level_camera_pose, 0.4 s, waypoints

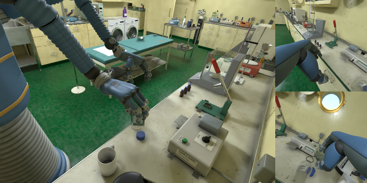R 36 502 551, 48 85 -22, 68 -52 -52, 56, tips 26 33 198, 37 113 200, 7 116 200, -22 109 194. L 50 496 894, 28 77 -58, -90 0 -44, 104, tips 26 -9 198, 37 -139 200, 7 -140 200, -22 -141 194. Camera 1541, 4 56 83, 100 -6 0
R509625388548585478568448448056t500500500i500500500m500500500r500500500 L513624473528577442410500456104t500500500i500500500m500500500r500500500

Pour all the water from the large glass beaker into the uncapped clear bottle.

R509625390548576456569437464042t502527494i500483496m501488497r500498500 L513624473528576442410500456104t501500500
